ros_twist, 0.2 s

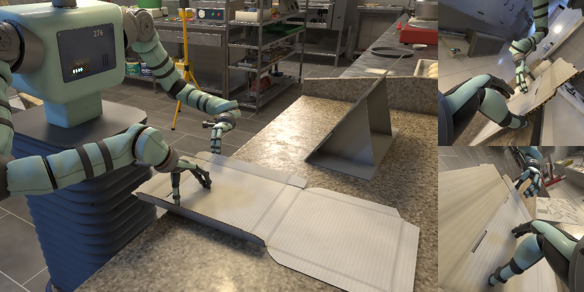R 446 -50 12, 28 -4 -96, 21 98 2, 81, tips 12 -11 103, 18 91 103, 3 90 105. L 408 138 34, 26 -65 -72, -26 67 -70, 51, tips 12 -4 105, 18 -67 105, 3 -68 105. Base. Camera 876 -640 516, -45 77 -45, 86 50 -1

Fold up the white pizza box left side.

right_twist: {linear: {x: 0.000, y: -0.002, z: 0.000}, angular: {x: 0.00, y: 0.00, z: 0.00}}
right_gripper: {position: 0.074}
right_thumb: {thumb_x: 0.002, thumb_y: -0.016, thumb_z: -0.004}
right_index: {index_x: 0.000, index_y: 0.000, index_z: 0.000}
right_middle: {middle_x: 0.000, middle_y: 0.000, middle_z: 0.000}
left_twist: {linear: {x: -0.002, y: -0.043, z: 0.053}, angular: {x: 0.16, y: 0.07, z: 0.03}}
left_gripper: {position: 0.037}
left_thumb: {thumb_x: 0.003, thumb_y: -0.006, thumb_z: -0.001}
left_index: {index_x: 0.000, index_y: 0.000, index_z: 0.000}
left_middle: {middle_x: 0.000, middle_y: 0.000, middle_z: 0.000}
cmd_vel: {linear: {x: 0.000, y: 0.000}, angular: {z: 0.00}}
